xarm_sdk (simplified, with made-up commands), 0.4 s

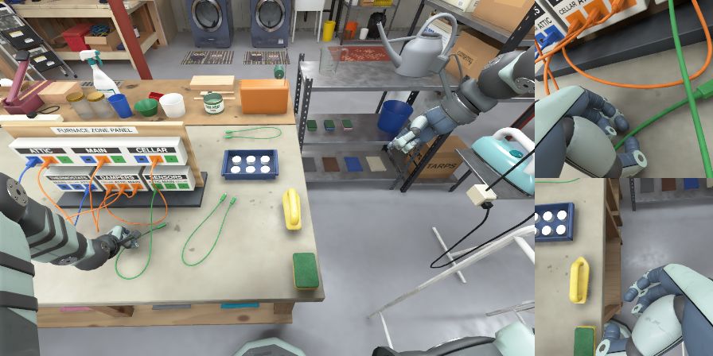R 462 -333 351, -19 80 -57, 59 -37 -72, 20, tips 14 17 91, 14 62 92, 5 37 62, -8 34 55. L 514 367 -2, 16 -25 -96, -83 -56 1, 4, tips 15 -27 91, 15 -50 92, 5 -37 62, -8 -34 55. Base. Head -8 49. Camera 132 -12 676, 65 -10 -75, -15 -99 0
right.set_servo_cartesian([461.5, -332.6, 350.6, -128.3, -23.6, 31.1])
right.set_gripper_position(208)
right.move_thumb(13.6, 17.1, 90.5)
right.move_index(13.5, 62.2, 91.8)
right.move_middle(5.2, 36.7, 62.2)
right.move_ring(-8.5, 33.6, 55.5)
left.set_servo_cartesian([514.2, 366.8, -1.9, 179.7, -17.0, -56.0])
left.set_gripper_position(43)
left.move_thumb(14.7, -26.8, 90.8)
left.move_index(15.3, -50.4, 91.9)
left.move_middle(5.4, -36.5, 62.5)
left.move_ring(-8.4, -33.8, 55.3)
base.move(0.0, 0.0, 0.0)
head.move(-8.4, 48.7)

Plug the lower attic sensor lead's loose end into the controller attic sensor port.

right.set_servo_cartesian([461.4, -332.6, 350.6, -128.4, -23.6, 31.1])
right.set_gripper_position(209)
right.move_thumb(13.5, 17.0, 90.5)
right.move_index(13.2, 62.2, 91.7)
right.move_middle(5.2, 36.7, 62.3)
right.move_ring(-8.5, 33.5, 56.2)
left.set_servo_cartesian([514.4, 366.8, -1.9, 179.7, -17.0, -56.0])
left.set_gripper_position(4)
left.move_thumb(14.7, -31.7, 90.8)
left.move_index(16.6, -42.4, 92.0)
left.move_middle(5.3, -36.6, 63.2)
left.move_ring(-8.4, -33.8, 55.4)
base.move(0.0, 0.2, 0.0)
